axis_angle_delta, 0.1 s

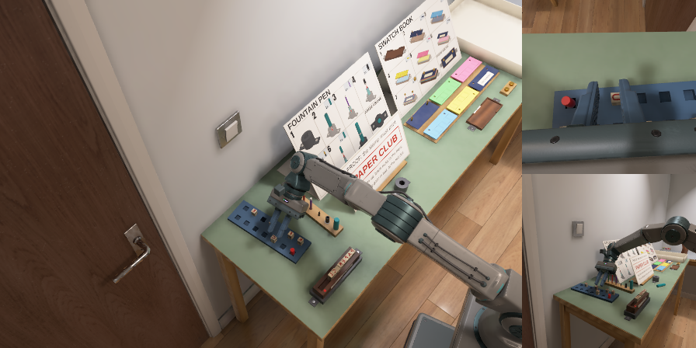R 736 13 74, 10 71 -70, 99 -15 -1, 23. Base. Camera 350 627 1389, 33 -48 -81, -88 -47 -7

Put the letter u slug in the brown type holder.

position: 0.7 -0.1 -0.1; rotation: 0.42 -0.77 -0.49 0.5
